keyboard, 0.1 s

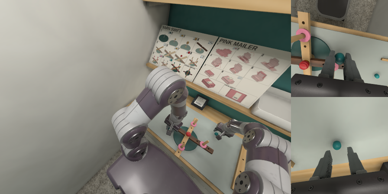R 570 749 296, 21 95 22, -73 -1 69, 38. L 167 644 274, -1 100 1, -74 -2 67, 24. Base. Camera 815, 0 75 66, 100 0 0

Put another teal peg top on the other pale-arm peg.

L> d15 r5 s17 e3 x23
